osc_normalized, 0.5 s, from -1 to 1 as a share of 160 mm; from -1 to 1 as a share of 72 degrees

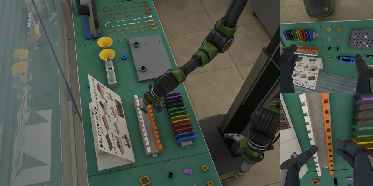R 548 -68 134, 0 0 -100, -99 11 0, 39, tips 0 -29 146, 12 28 147, -12 28 147. L 369 335 372, 10 -26 -96, 24 94 -23, 126, tips 0 75 145, 12 -74 147, -12 -74 147. Base. Camera 807 561 1299, -17 -54 -83, -95 30 0

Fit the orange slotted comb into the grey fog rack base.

[-0.002, 0.015, 0.003, -0.002, -0.002, 0.000, 0.37, 0.000, 0.000, 0.000, 0.000, 0.000, 0.000, 0.000, 0.000, 0.000, -0.003, 0.019, -0.005, -0.002, -0.002, 0.000, -1.00, 0.000, 0.000, 0.000, 0.000, 0.000, 0.000, 0.000, 0.000, 0.000, -0.005, 0.005, 0.000]
